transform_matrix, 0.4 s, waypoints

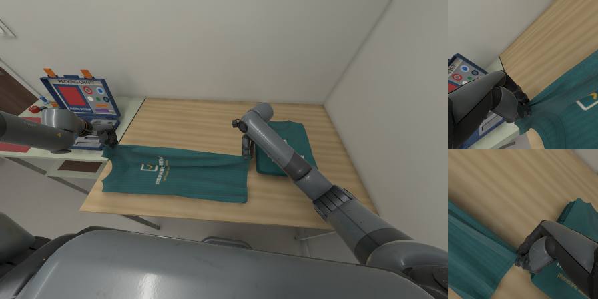R 510 -40 892, -61 2 -79, 79 9 -61, 2, tips 17 30 124, 23 47 124, 6 50 125, -13 48 122. L 472 557 933, -16 5 -99, -98 -7 16, 2, tips 16 -31 124, 24 -50 125, 6 -49 125, -13 -48 121. Base. Head 7 54. Camera 122 9 1469, 58 7 -81, 12 -99 0
right matrix: -0.065 0.790 -0.610 0.510 0.995 0.094 0.016 -0.040 0.069 -0.607 -0.792 0.892; gripper: 0.002; thumb: 0.017 0.030 0.124; index: 0.023 0.047 0.124; middle: 0.006 0.050 0.125; ring: -0.013 0.048 0.122
left matrix: 0.063 -0.985 -0.163 0.472 -0.996 -0.071 0.048 0.557 -0.059 0.159 -0.985 0.933; gripper: 0.002; thumb: 0.016 -0.031 0.124; index: 0.024 -0.050 0.125; middle: 0.006 -0.049 0.125; ring: -0.013 -0.048 0.121
base: 0.000 0.000 0.000
head: 0.122 0.950

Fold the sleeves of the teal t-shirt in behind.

right matrix: -0.113 0.784 -0.611 0.498 0.991 0.131 -0.015 -0.019 0.068 -0.607 -0.792 0.892; gripper: 0.000; thumb: 0.022 0.068 0.108; index: 0.022 0.028 0.114; middle: 0.006 0.037 0.119; ring: -0.012 0.048 0.121
left matrix: 0.107 -0.979 -0.173 0.435 -0.992 -0.116 0.042 0.577 -0.062 0.167 -0.984 0.934; gripper: 0.000; thumb: 0.021 -0.069 0.107; index: 0.022 -0.028 0.114; middle: 0.006 -0.037 0.118; ring: -0.013 -0.047 0.121
base: 0.012 0.000 -0.046
